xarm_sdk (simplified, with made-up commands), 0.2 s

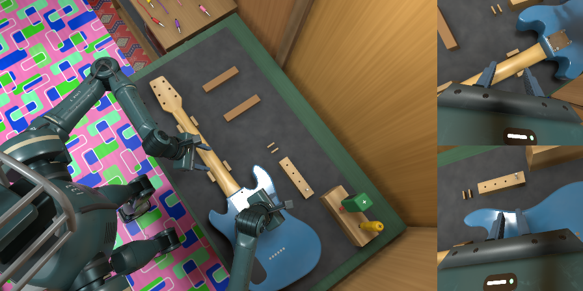R 589 -211 125, 56 5 -82, 9 -100 0, 24. L 462 14 123, 53 -36 -77, -55 -84 1, 56. Base. Camera 400 -182 1128, 11 21 -97, 88 -48 0
right.set_servo_cartesian([588.7, -211.1, 124.7, -179.8, -34.5, 4.9])
right.set_gripper_position(187)
left.set_servo_cartesian([461.5, 14.1, 122.6, 179.3, -39.9, -32.6])
left.set_gripper_position(434)
base.move(0.0, 0.0, 0.0)

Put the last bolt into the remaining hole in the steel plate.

right.set_servo_cartesian([642.1, -226.9, 119.4, -179.8, -34.9, 5.1])
left.set_servo_cartesian([461.7, 14.2, 122.4, 179.3, -40.0, -32.6])
base.move(0.1, 0.1, 0.0)
